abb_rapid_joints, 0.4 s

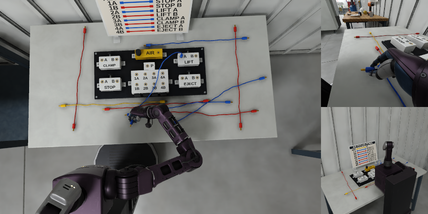R joints 10 59 -31 110 103 -62 -21, 320 -148 896, -48 39 -79, 62 79 1, 1, tips 10 31 105, 16 51 106, 6 38 53, -8 35 48, -18 34 43. Torso joints 727. Base. Camera 255 -300 2113, 11 0 -99, -4 -100 -1
MoveAbsJ [9.8,58.7,-31.3,110.0,102.9,-61.5,-21.0], vmax, fine, tool0;
g_MoveTo 0.6;
Set_thumb [10.3,31.1,104.7];
Set_index [16.4,50.9,106.4];
Set_middle [5.6,37.7,53.3];
Set_ring [-8.3,34.6,47.8];
Set_little [-18.0,34.3,43.1];
Set_torso [726.8];
Set_base [0.0,0.0,0.0];

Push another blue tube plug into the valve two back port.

MoveAbsJ [17.7,65.1,-27.7,124.3,82.5,-56.7,-11.3], vmax, fine, tool0;
g_MoveTo 0.0;
Set_thumb [13.4,44.0,100.7];
Set_index [15.4,35.9,101.3];
Set_middle [5.6,37.5,53.4];
Set_ring [-8.2,35.8,46.6];
Set_little [-17.7,34.1,43.3];
